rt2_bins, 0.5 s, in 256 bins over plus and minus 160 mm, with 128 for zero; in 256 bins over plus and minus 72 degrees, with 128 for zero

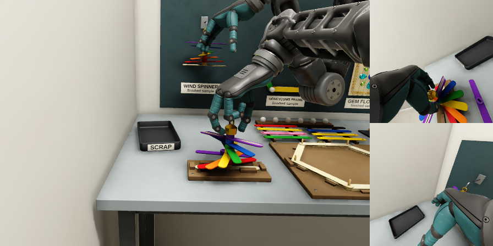R 466 -158 268, 29 26 -92, 67 -74 0, 96, tips 15 -12 123, 21 106 124, 4 106 125, -13 107 122. L 452 73 111, -1 0 -100, -96 -29 1, 35, tips 15 -22 124, 24 -72 125, 6 -72 125, -10 -40 65. Camera 570 639 300, -3 -95 -31, -100 2 3

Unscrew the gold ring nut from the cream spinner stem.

0 128 128 128 128 128 128 0 128 128 128 128 128 128 128 128 128 128 128 128 128 129 127 128 128 40 162 128 128 128 128 128 128 128 128 128 128 128 129
